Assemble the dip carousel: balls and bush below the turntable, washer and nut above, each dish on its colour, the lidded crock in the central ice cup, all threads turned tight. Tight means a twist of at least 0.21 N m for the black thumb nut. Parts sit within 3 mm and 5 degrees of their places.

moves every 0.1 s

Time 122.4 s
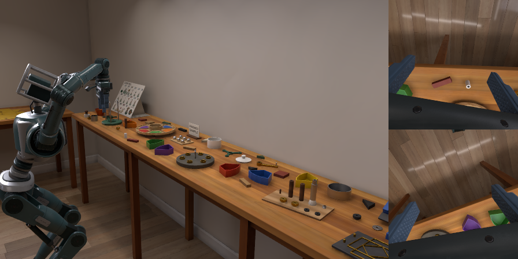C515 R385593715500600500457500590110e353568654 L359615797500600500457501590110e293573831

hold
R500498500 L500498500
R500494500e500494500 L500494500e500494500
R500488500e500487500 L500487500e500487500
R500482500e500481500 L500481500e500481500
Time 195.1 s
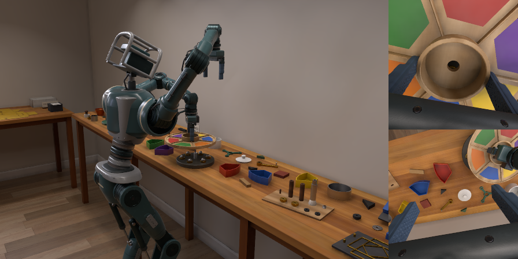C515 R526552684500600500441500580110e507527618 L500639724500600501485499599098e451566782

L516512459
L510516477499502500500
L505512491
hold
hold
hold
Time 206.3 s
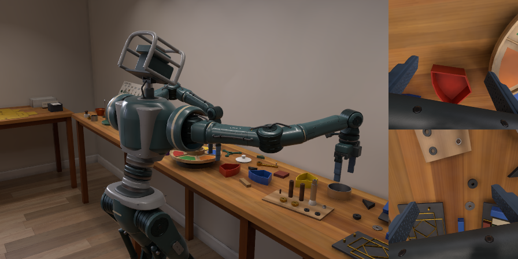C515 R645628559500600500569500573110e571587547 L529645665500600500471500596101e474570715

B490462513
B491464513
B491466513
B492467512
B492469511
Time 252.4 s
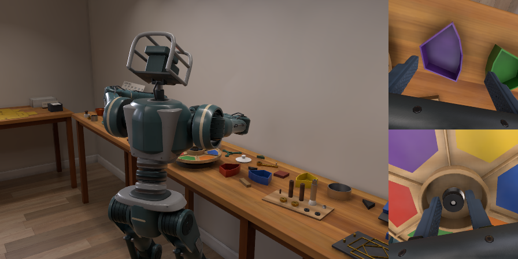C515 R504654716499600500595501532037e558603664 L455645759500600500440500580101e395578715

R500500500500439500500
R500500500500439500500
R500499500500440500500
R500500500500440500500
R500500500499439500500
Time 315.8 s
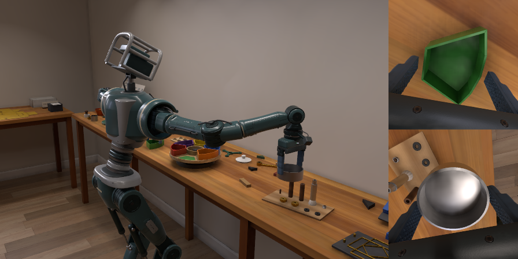C515 R596627571500600499420500440097e524590573 L440663789500600500579500439100e366590789

hold
hold
L500500500500500500460
L500500500500500500460
L500500500500500500460
L500500500500500500460
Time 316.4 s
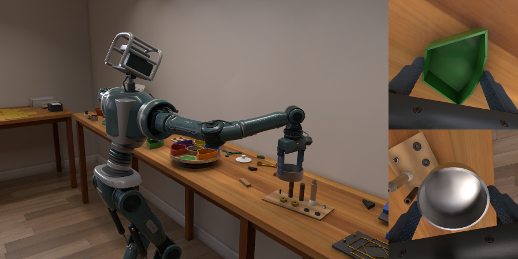C515 R596627571500600499420500440097e524590573 L440663789500600500580500439085e367590789

L500500500500500500490
L500500500500500500490
L500493499500500500490
L500480499
L503466495500502500500
L507455487500506500500
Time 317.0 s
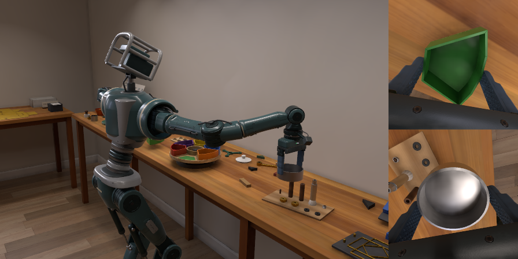C515 R596627571500600499420500440097e524590573 L441653787500600500578500438084e366589789

Re500501500 L513455475500510500500e514487505
L520463462500515501500e528483510
L527475451500520501500e541481513
L531487443500523500500e553481512
L532493441500523500500e563481508
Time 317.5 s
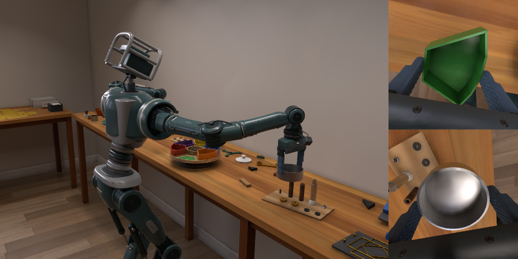C515 R596627571500600499420500440097e524591573 L454638764500600501554501416084e382581794

L533495439499524500500e571482502
L533495439499524500500e574483495
L534495438499524499500e576486487
L534496438499524500500e575489480
L534496438499525500500e572490472
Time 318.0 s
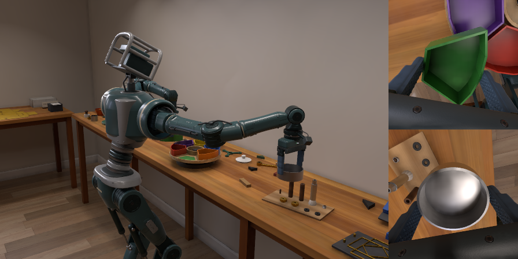C515 R596627571500600499420500440097e524591573 L472636732499600501512502401084e422572791

L534495438499525500500e568492464
L534495438499524499500e562495459
L534496439499523499500e556499455
L533496441499523500500e549502453
L527501452499519500500e537504459
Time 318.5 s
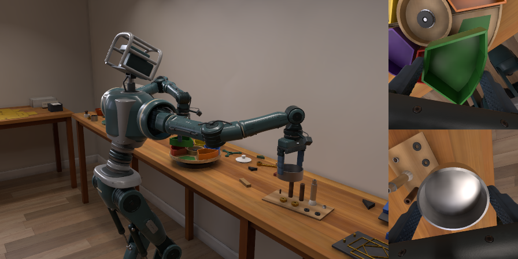C515 R596627571500600499420500440097e524591573 L490633701499600501469501405084e455570769

L519509468499513499500e523506472
L511512483499507499500
L505507494
L502502499
hold
hold
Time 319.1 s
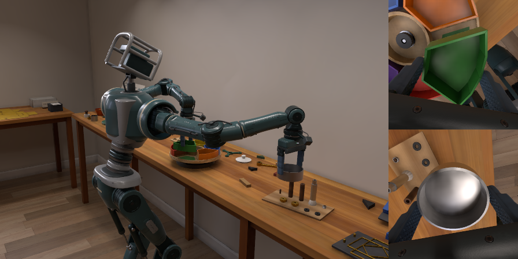C515 R596627571500600499420500440097e524591573 L494637694500600501461501408084e462572761

hold
L503507500
L506514500499501500500
L504519500
L501521500
L500521500
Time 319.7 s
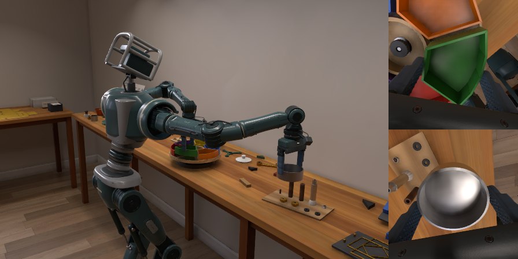C515 R596627571500600499420500440097e524591573 L496644694500600500460500408084e463577761

L500518500
L500511500
L500504500500500500510
L499501500500500500508
hold
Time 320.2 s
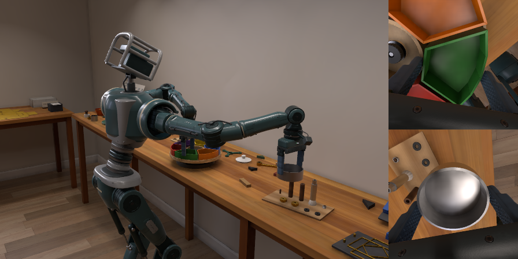C515 R596627571500600499420500440097e524591573 L496649694500600500460500408093e464580761

L500500500
hold
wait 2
R494500511500498500500 L500486501500499500511
R486501523500496500500 L499473503500497500500e495483503
R476501537500494500500 L494470511500485500500e488479512
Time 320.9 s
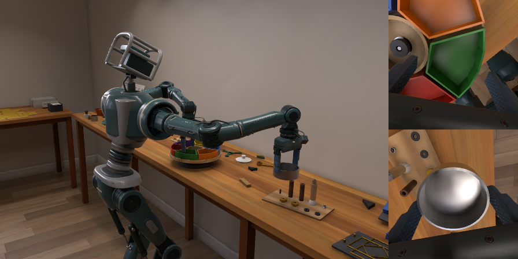C515 R592627577500600499422500437097e521590570 L495642695500600500464500407103e463576762

R470502547500492500500 L489476521500472500500e483482518
R466503554500490500500 L487487528500462500500e479488524
R465503557500490501500 L486497530500458500500e477492525
R464503558501490501500 L485502531500457500500e476494524
R465503558501490501500 L485503531500457500500e475495523
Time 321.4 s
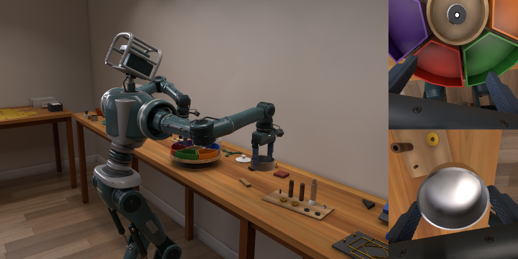C515 R574629606500600499434500425097e513587564 L488638710500600500534500406103e451570773

R465503558501490500500 L485502531500457500500e473495523
R465503558500490500500 L485503531500457500500e472497522
R465502558500490500500 L485503531500457500500e471496520
R465503559500489500500 L486502531500457500500e470495518
R465503559501489500500 L486502531500456501500
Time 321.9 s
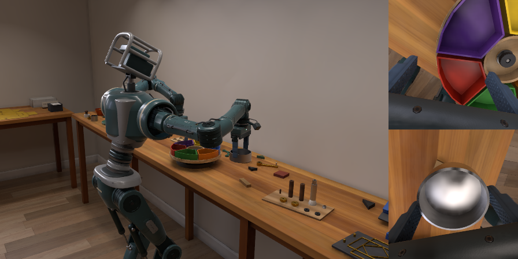C515 R554631636501600499450500413097e519590569 L480639726501600500591499459103e436568784

R465503558501490501500e531512531 L485502531500456501500
R465503557500490501500e533511538 L485502531500457500500
R465503558500490500500 L485502531500457500500
R465504558500490500500 L486502529500459500500
R465504558501490500500e529508555 L487502528500462500500
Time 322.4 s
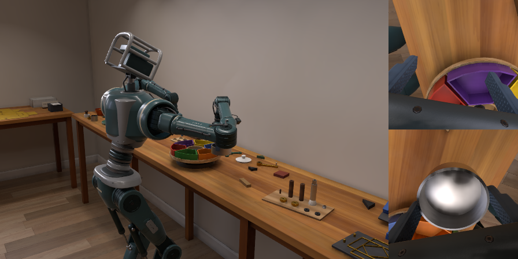C515 R534633666500600499467499406097e536597591 L471640742501600499594500535103e418569791

R465503558501490500500e526498559 L489502522500469501500
R465503557500490500500e521490562 L492502515500478501500e484500503
R465503557500490500500e516487566 L496501508501488500500
R466503557501490500500e509487566
R467503555501490500500e503493564 L500500500500500500500
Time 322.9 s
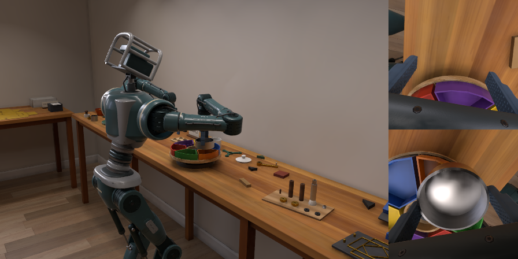C515 R514635696500600499485499401097e545593625 L468641748501600500580500560103e410569793

R470502551501491500500
R476503540501493501500
R483502528501495501500
R491501515
R497500505500499500500
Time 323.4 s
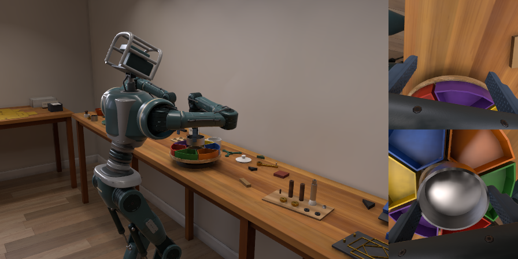C515 R504636711500600500494500400097e542593647 L468641748500600500580500559103e410569793

hold
hold
R501508509
R501517517
R500521514
R500518506
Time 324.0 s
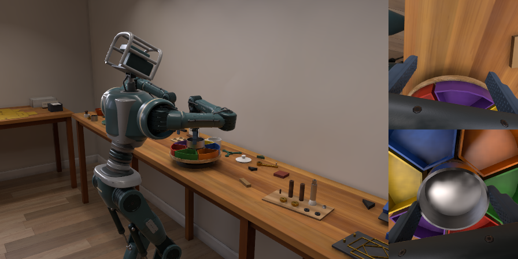C515 R504642716500600500494499400097e541596651 L468641748500600500580500559103e410569793

R500511501
R500504500500500500511
hold
hold
hold
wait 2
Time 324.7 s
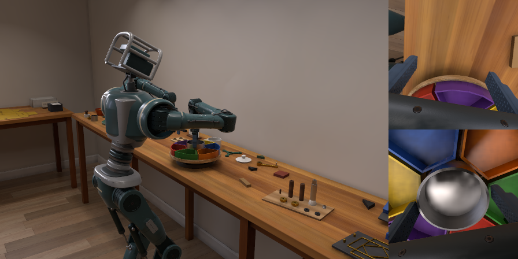C515 R504645716500600500494500400108e541597651 L468641748501600500580500559103e410569793

R500488500500500499460 L508498506
R502476500500500500460 L519497513
R515470501501500500460 L533500522
R533474501500500500460 L544506530
R549489502500500500460 L551509535e529506493
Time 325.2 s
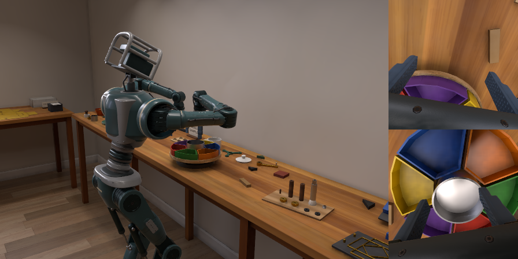C515 R513633717500600500494500400070e542592649 L483642759500600499580500559103e416571792

R559506502500500500467 L554510537
R563515502 L555510537501500500500
R564516502 L554510537
R561516503 L552510536e540514483
R556514503 L548510533500500500500e539515480
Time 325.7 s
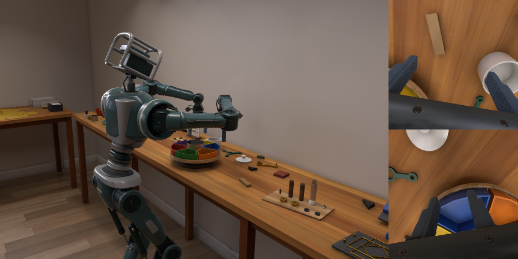C515 R543640719500600500494500400042e543594644 L508646777499600499580501559103e435577786

R543513502 L536512525e532515482
R529511501 L521515515
R514506501 L509510507
L503503502
hold
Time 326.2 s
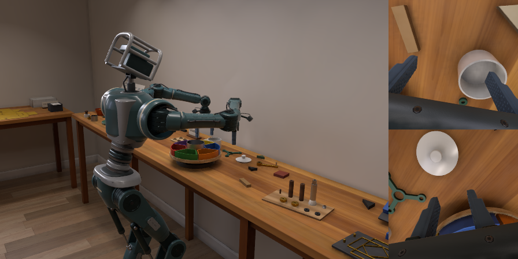C515 R557644720501600500494500400042e542595646 L519651785499600500581501559103e445582781

hold
hold
hold
R500500500 L500500500 B504498500
B515493500
B528487500
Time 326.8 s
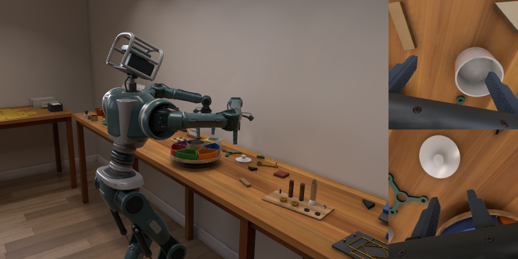C515 R559644720502600500494500400042e545595647 L521651785500600500580500559103e448582782

R503503500500500501500 B534484500
R502502500 B528487500
B514493500
hold
hold
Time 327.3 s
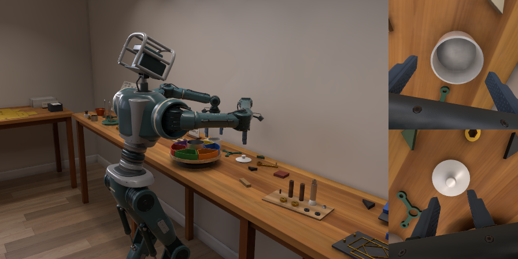C515 R572644723501600500494500400042e557595649 L534651788499600500580501559103e460582784

hold
hold
hold
hold
L503508503
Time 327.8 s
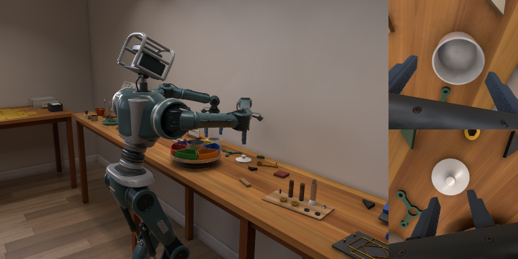C515 R571644723501600500494500400042e556595649 L533652788500600500580500559103e459582784

L505516505
L504520503
L502518501
L500511500
hold
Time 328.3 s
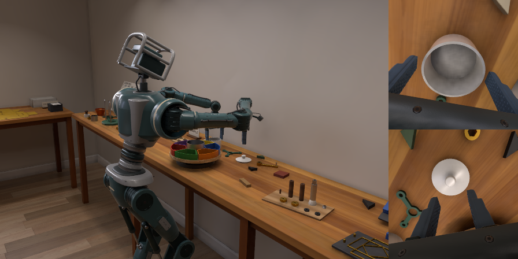C515 R571644723501600500494500400042e557595649 L534660789500600500580501559103e462588783

L500500500
hold
L500500500500500500460
L500500500500500500460
L500500500500500500460
L500500500500500500460
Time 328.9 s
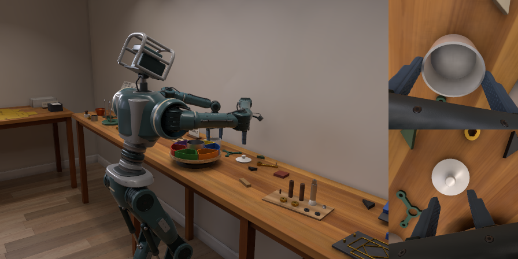C515 R571644723501600500494500400042e557595649 L534660789500600500580500559087e462588783

L500500500500500500490
L500500500500500500490
L500498500500500500490
L500487500
L499473498
L495459490e491474504
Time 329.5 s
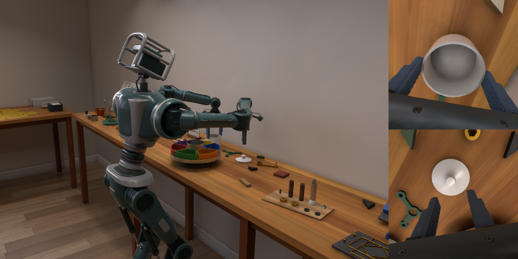C515 R571644723501600500494500400042e557595649 L534654789500600500580500559087e461585783

L491453480e487470505
L485456466e485470505
L479466454500500500500e484473505
L475475444e486476503
L473481439500500500500e491480500
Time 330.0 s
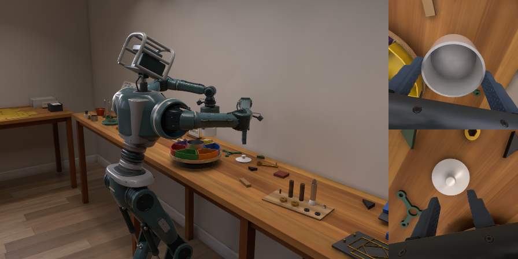C515 R571644723501600500494500400042e557595649 L525634766500600500580499559087e453570786

L473484438e496482496
L473484437e500482493
L472484437e504482489
L473484438e508482486
L474485439500500500500e511482482
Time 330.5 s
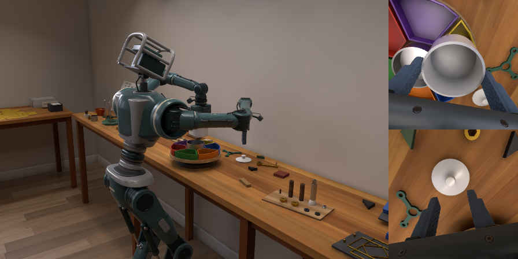C515 R571644723501600500494500400042e557595649 L511625733500600501580499559087e453560781

L476487444e513483480
L481498458e512490484
L489508474
L495509488
hold
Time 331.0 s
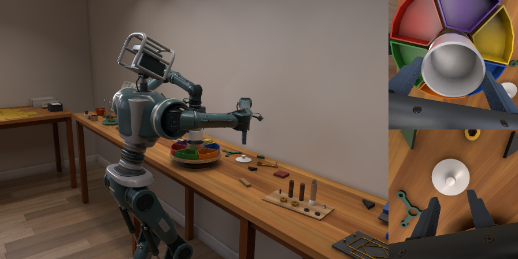C515 R571644723501600500494500400042e557595649 L504626717500600501580499559087e459556774

hold
hold
L503506497499500500500
L505511495
L503513496
L501512498
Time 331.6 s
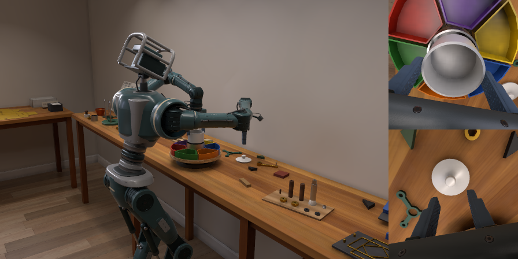C515 R571644723501600500494500400042e557595649 L506629715500600500580500559087e461558774

L499508500
hold
hold
hold
L500506500
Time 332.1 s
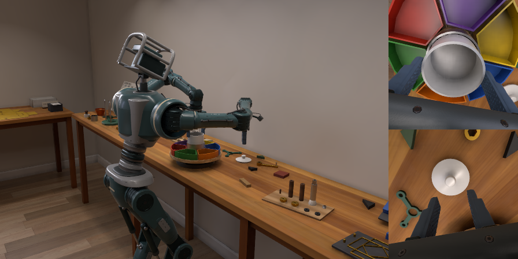C515 R571644723501600500494500400042e557595649 L506632715500600500580500559087e462559774

L501513500
L500516500
L500515500
L500509499e502502499
L500503499500500500510e501498498
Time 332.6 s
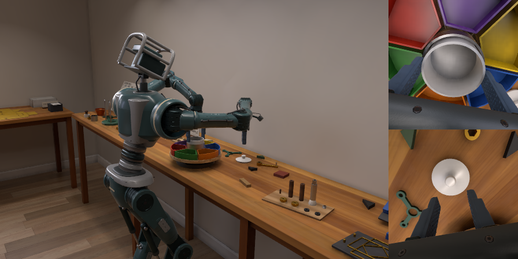C515 R571644723501600500494500400042e557595649 L506638715500600500580500560087e463562774

L500501500
hold
hold
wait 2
R501514502
R502529504
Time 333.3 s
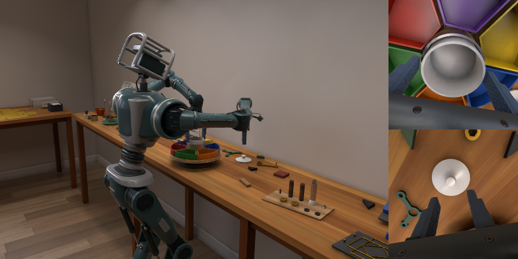C515 R571646723501600500494500400042e556596649 L506638715500600500580500560097e464562774

R502538504
R501536503
R500532501
R500526500
R501515500500500500500
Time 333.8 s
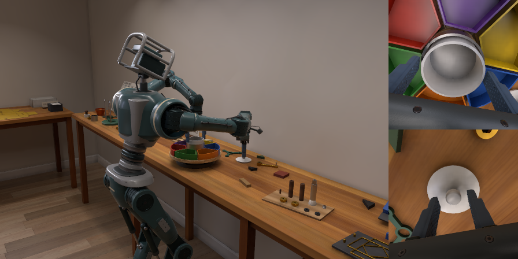C515 R571664724501600500494500400042e555604651 L506639715500600500580500560097e464561774

R500505500
hold
hold
R501500500500500500460
R501500500500500500460
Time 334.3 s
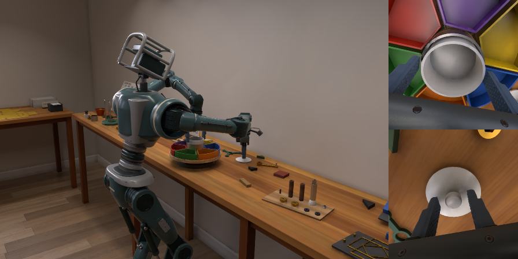C515 R572665724500600500494500400040e555604651 L506639715500600500580500560097e463562774

R500500500500500500460
hold
hold
hold
R500497500 L500498500500500500513
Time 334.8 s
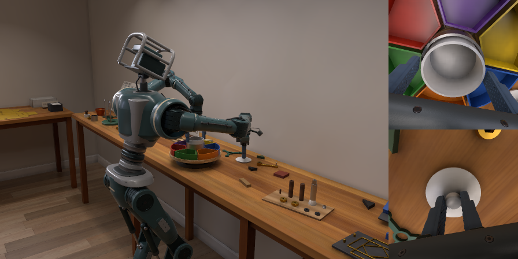C515 R572665724500600500494500400022e555604651 L506638715500600500580500560097e463562774

R499487500 L500486500
R498474500 L499473505
R493461499500499500500 L497473524
R485453498500498500500 L494483546e466498527
R474452496500496500500 L492498562e459507533
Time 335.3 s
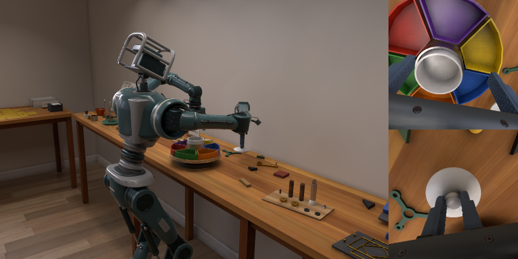C515 R567648723501600500496500400022e556598649 L504628728500600500580500560110e454559780

R463457494500494501500 L491511567e457515533
R452464491500492501500 L491517568e458519529
R444470490499491500500 L491517565e461517523
R440474490499491500500e500485499 L493515550e479508510
R439475490500491501500e499477502 L495513534e483510509
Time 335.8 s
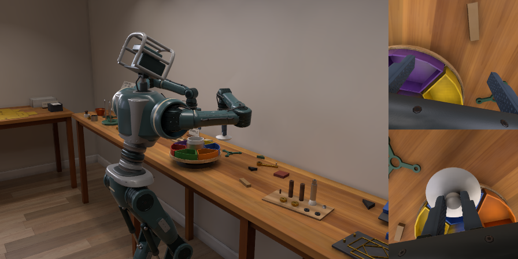C515 R540630718501600500511500401022e557590646 L499636760500600500580500559110e434566793

R439476489500491501500e497473507 L499507517
R438477490499491501500e495471511 L499503506500500500500
R439481491499491501500e494476515
R444487491500491501500
R461502494500494501500
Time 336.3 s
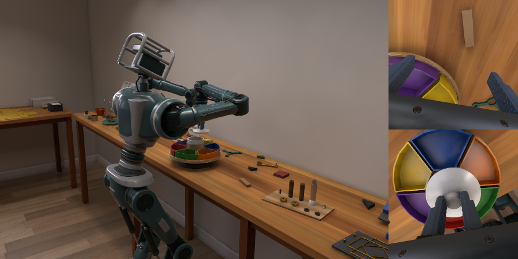C515 R510621712500600500527500404022e555577651 L498638763500600500580500559110e431569794

R478514497500497501500 L501500499
R492513499
R497505500500499500500
hold
hold
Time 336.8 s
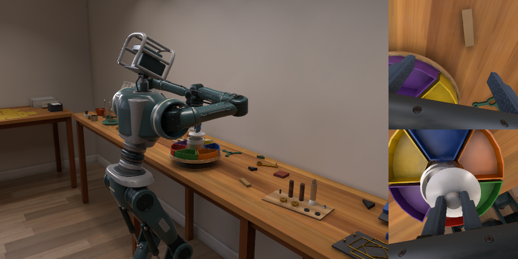C515 R506625711500600500529500404022e554579654 L498638762500600500580500559110e431569794

R497506509
R494513517
R495518514
R498518505
R500511500
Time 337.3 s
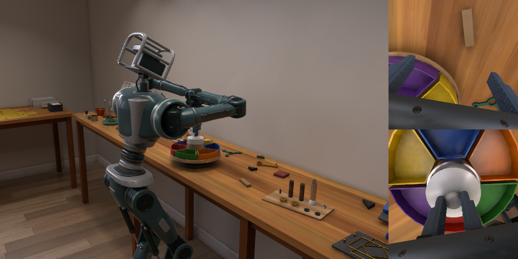C515 R504632716500600500529500404022e553582659 L498638762500600500580500559110e431569794

R501504500500500500513
hold
hold
hold
hold
hold
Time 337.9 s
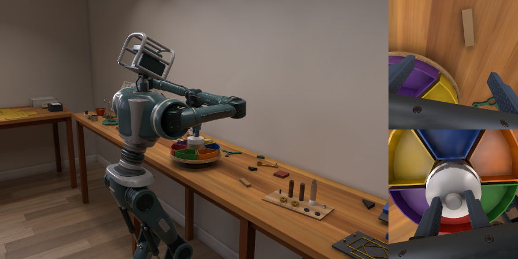C515 R505632716500600500529500404035e553583659 L498638762500600500580500559110e431569794

R500487499500500500540 L491494511
R502474497500500500540 L480488523
R511469486500500500540 L468481537500500500500
R522473473500500500540 L461477546e445503506
R534485460500500500540 L458475549e443505502
